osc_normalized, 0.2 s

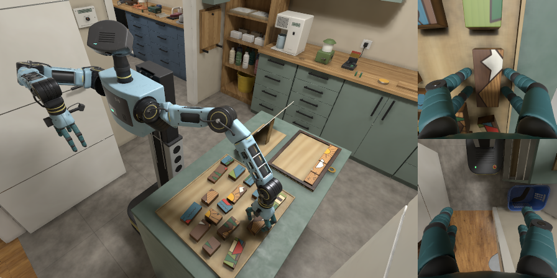R 347 29 1169, 0 0 -100, 0 100 0, 112, tips 19 -66 131, 19 66 131, -19 66 131, -19 -66 131. L -26 727 889, 0 0 -100, 7 100 0, 52, tips 19 35 131, 19 -34 131, -19 -34 131, -19 34 131. Base. Camera 498 891 1787, -56 -49 -66, -67 74 2

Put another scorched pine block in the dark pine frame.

[0.000, 0.000, 0.000, 0.000, 0.000, 0.000, -1.00, 0.000, 0.000, 0.000, 0.000, 0.000, 0.000, 0.000, 0.000, 0.000, 0.000, 0.000, 0.000, 0.001, 0.000, -0.006, 0.000, 0.000, 0.000, 0.24, 0.000, -0.030, 0.000, 0.000, 0.032, 0.000, 0.000, 0.030, 0.000, 0.000, -0.031, 0.000, 0.000, 0.000, 0.000]
